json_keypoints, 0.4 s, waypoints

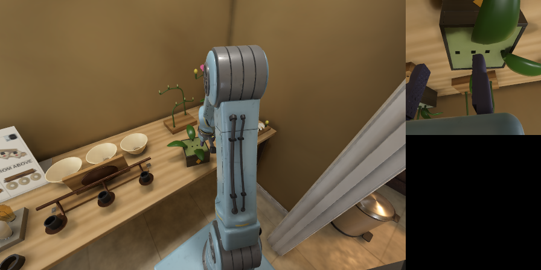R 449 -175 165, 24 1 -97, 5 100 2, 54. Camera 8 136 695, 61 -43 -66, -58 -82 0
{"arm": {"points": [419.7, -175.9, 281.7, 446.9, -211.7, 164.4, 450.6, -137.9, 166.1]}}

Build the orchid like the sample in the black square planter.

{"arm": {"points": [461.7, -277.0, 264.9, 473.8, -296.9, 141.6, 447.2, -228.4, 150.1]}}
